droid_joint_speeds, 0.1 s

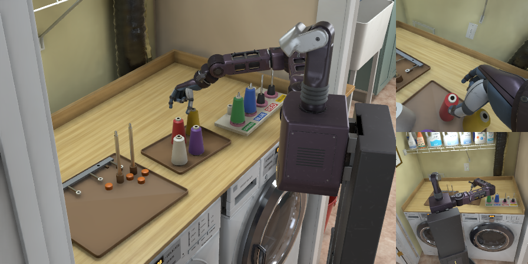R joints 93 90 -100 103 80 -39 49, 481 -405 143, 18 38 -90, 92 -40 2, 39, tips 12 4 104, 13 74 105, 5 36 62, -8 34 55, -18 32 50. Torso joints 830. Base. Camera 107 1213 1054, 16 -84 -52, -98 -19 0

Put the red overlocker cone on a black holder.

[-0.19, -0.04, -0.15, 0.01, -0.21, 0.31, 0.18, 0.52, 0.000, 0.000, 0.000, 0.000, 0.000, 0.000, 0.000, 0.000, 0.000, 0.000, 0.000, 0.000, 0.000, 0.000, 0.000, 0.000, 0.000, 0.000, 0.00]
